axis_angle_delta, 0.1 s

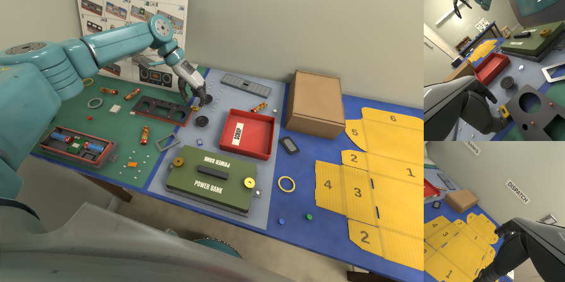R 314 -453 313, 0 0 -100, 100 0 0, 96, tips 15 -12 123, 21 106 124, 4 106 125. L 561 219 34, -5 0 -100, 10 100 -1, 22, tips 15 -21 124, 15 -73 125, 7 -44 75. Base. Head 18 57. Camera 157 22 470, 52 17 -84, 31 -95 0

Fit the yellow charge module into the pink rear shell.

right position: 0.0 0.0 0.0
left position: -0.2 -0.2 -1.2; rotation: -0.01 0.05 -1.00 0.5; gripper: 2.2; thumb: 0.0 0.0 0.0; index: 0.0 0.0 0.0; middle: 0.0 0.0 0.0
base: 0.0 0.0 0.0
